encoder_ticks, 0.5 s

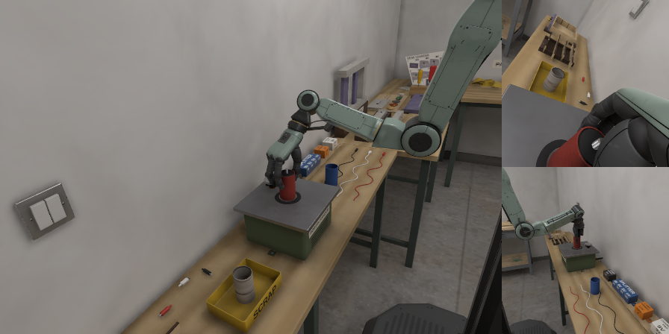R joints -6 8 102 33 -91 -56, 533 165 995, -1 1 -100, 38 93 0, 44, tips 18 24 148, 31 87 150, 7 86 149, -14 52 68. Torso joints 823. Camera 82 964 1507, 53 -72 -44, -83 -55 -9
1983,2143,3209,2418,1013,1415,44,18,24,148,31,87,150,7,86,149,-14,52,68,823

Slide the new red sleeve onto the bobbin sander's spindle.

1982,2143,3212,2416,1006,1419,48,19,21,148,31,90,150,7,87,149,-14,52,68,822
